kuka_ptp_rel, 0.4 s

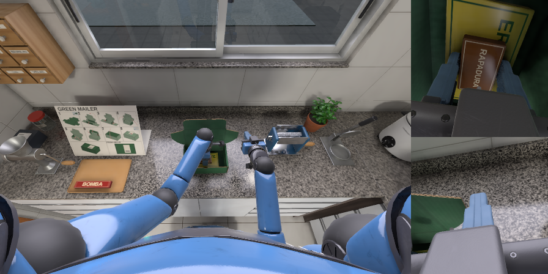R joints 2 -13 119 10 -38 -9, 556 -211 204, 92 7 -37, 7 -100 -2, 0. L joints -27 21 74 0 -95 118, 509 -4 40, 0 0 -100, 100 1 0, 51. Torso joints 836. Base. Head -1 56. Camera 102 -1 850, 57 -1 -82, -1 -100 0

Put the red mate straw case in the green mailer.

R: PTP_REL {A1 -0.04, A2 0.00, A3 -0.01, A4 -0.06, A5 0.01, A6 0.05}
R: GRIP(0.1)
L: PTP_REL {A1 0.02, A2 -0.01, A3 0.28, A4 0.01, A5 -0.27, A6 -0.02}
L: GRIP(60.2)
